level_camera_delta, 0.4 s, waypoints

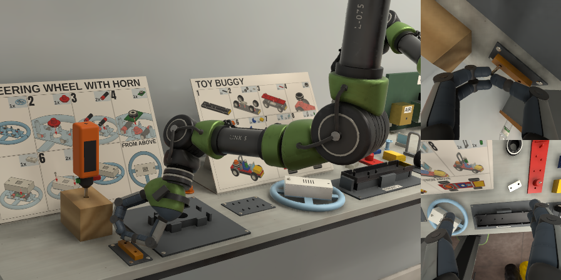R 406 331 1513, -9 99 12, 81 0 59, 126, tips 0 -75 146, 12 74 147, -12 74 147. L -143 498 989, -73 64 -23, 64 53 -56, 0, tips 0 8 129, 12 -8 131, -12 -5 129. Base. Camera 524, 2 28 96, 100 -7 0

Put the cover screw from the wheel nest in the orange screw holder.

R500500500500500500500 L500504500500500500501t500498499i500506496m500500500
